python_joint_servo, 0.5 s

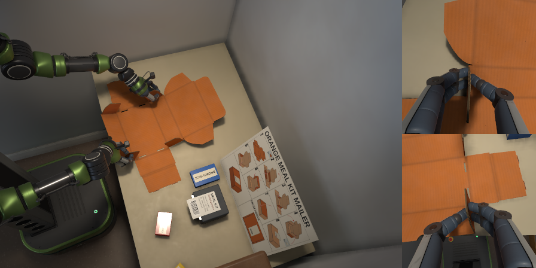R joints -10 -22 98 47 -50 69, 407 -116 853, 49 -1 -87, -4 -100 -1, 0, tips 0 -7 143, 12 6 145, -12 8 146. L joints -3 9 62 57 -52 48, 615 116 838, 58 -6 -81, -5 -100 3, 0, tips 0 7 144, 12 -7 147, -12 -7 145. Torso joints 786. Base. Camera 385 -585 2106, 24 33 -91, 91 -41 10
right.servo_j([-0.173, -0.385, 1.716, 0.812, -0.869, 1.204])
right.gripper.move(0.000)
right.move_thumb(0.000, -0.007, 0.143)
right.move_index(0.012, 0.006, 0.145)
right.move_middle(-0.012, 0.008, 0.146)
left.servo_j([-0.054, 0.158, 1.085, 1.003, -0.900, 0.832])
left.gripper.move(0.000)
left.move_thumb(0.000, 0.007, 0.144)
left.move_index(0.012, -0.007, 0.147)
left.move_middle(-0.012, -0.007, 0.145)
torso.move(0.786)
base.move(0.000, 0.000, 0.000)

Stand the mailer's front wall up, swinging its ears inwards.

right.servo_j([-0.105, -0.111, 1.574, 0.703, -1.313, 1.549])
right.move_thumb(0.000, 0.021, 0.126)
right.move_index(0.012, -0.016, 0.133)
right.move_middle(-0.012, -0.018, 0.131)
left.servo_j([-0.069, 0.014, 1.105, 1.417, -0.708, 0.235])
left.move_thumb(0.000, -0.021, 0.125)
left.move_index(0.012, 0.018, 0.132)
left.move_middle(-0.012, 0.016, 0.133)
